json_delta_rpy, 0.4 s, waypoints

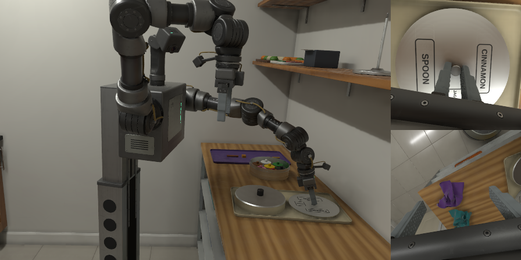R 377 -400 465, 0 0 -100, 0 100 0, 110. L 735 66 33, 34 -1 -94, -4 -100 0, 17. Base. Camera 468 -1245 624, -19 95 -24, 98 21 5

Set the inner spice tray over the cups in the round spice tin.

{"right": {"position": {"x": 0.0, "y": 0.2, "z": 0.1}}, "left": {"position": {"x": 0.1, "y": -0.3, "z": 20.8}, "rotation": {"roll": 0.0, "pitch": 0.0, "yaw": 1.0}, "grip": 0.00}, "base": {"forward": -0.1, "left": 0.0, "turn_left": 0.0}}
